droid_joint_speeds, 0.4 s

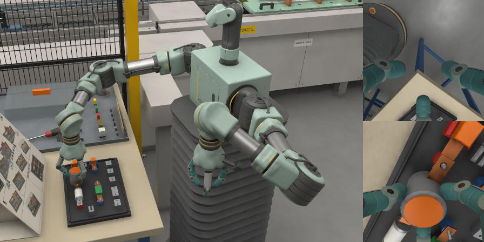R joints 82 22 -93 75 -127 99 34, 580 -118 924, 1 -1 -100, -98 18 -1, 41, tips 0 -29 145, 25 14 146, -25 15 146. L joints 96 78 -63 131 -127 149 58, 300 371 1159, 0 0 -100, 50 87 0, 47, tips 0 32 146, 27 -16 146, -27 -16 147. Torso joints 428. Base. Camera 805 1203 2027, -37 -74 -56, -90 43 3

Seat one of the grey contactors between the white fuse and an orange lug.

[-0.03, 0.00, 0.00, -0.01, -0.01, -0.03, 0.01, 0.82, 0.000, -0.013, 0.008, 0.015, 0.010, 0.012, -0.015, 0.006, 0.012, 0.00, 0.00, 0.00, 0.00, 0.00, 0.00, 0.00, 0.67, 0.000, 0.000, 0.000, 0.000, 0.000, 0.000, 0.000, 0.000, 0.000, 0.000, 0.000, 0.000, 0.000]
